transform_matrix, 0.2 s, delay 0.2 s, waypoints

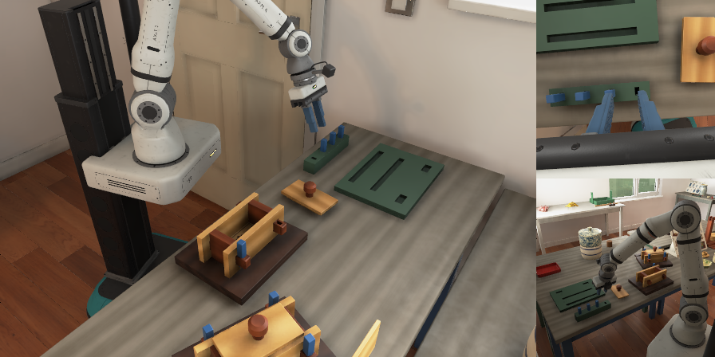R 496 123 131, 36 -12 -93, -29 -96 1, 31. Base. Camera 740 -938 723, -28 76 -58, 94 34 0
matrix: 0.886 -0.290 0.362 0.496 -0.266 -0.957 -0.116 0.123 0.380 0.006 -0.925 0.131; gripper: 0.031
base: 0.000 0.000 0.000

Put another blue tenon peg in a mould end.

matrix: 0.890 -0.281 0.360 0.503 -0.261 -0.960 -0.105 0.151 0.375 0.000 -0.927 0.102
base: 0.000 0.000 0.001
